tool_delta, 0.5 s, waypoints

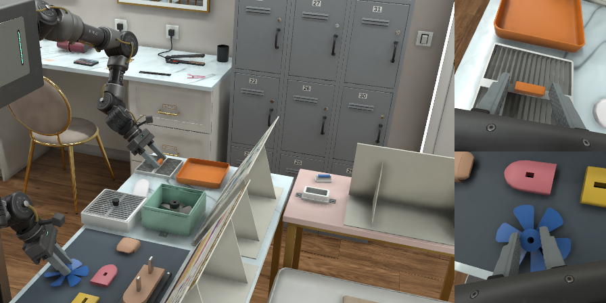R -377 887 1108, 52 85 8, 14 0 -99, 27. L -206 887 1722, 71 67 -20, -27 0 -96, 56. Camera 917, 2 44 90, 100 -5 0

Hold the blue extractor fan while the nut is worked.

R526498460500500500473 L537501466497493516500
